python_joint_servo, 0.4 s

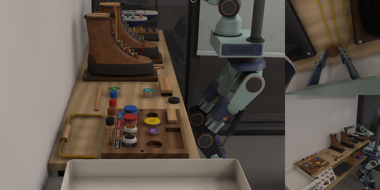R joints 18 64 15 52 -14 60 -4, 715 -131 25, 11 0 -99, 1 100 0, 46. Torso joints 330. Base. Camera 527 2261 687, -2 -93 -37, -100 2 1
arm.servo_j([0.308, 1.111, 0.261, 0.901, -0.247, 1.050, -0.077])
arm.gripper.move(0.046)
torso.move(0.330)
base.move(0.000, 0.000, 0.000)

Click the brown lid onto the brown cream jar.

arm.servo_j([0.309, 1.092, 0.262, 0.908, -0.244, 1.062, -0.077])
arm.gripper.move(0.035)
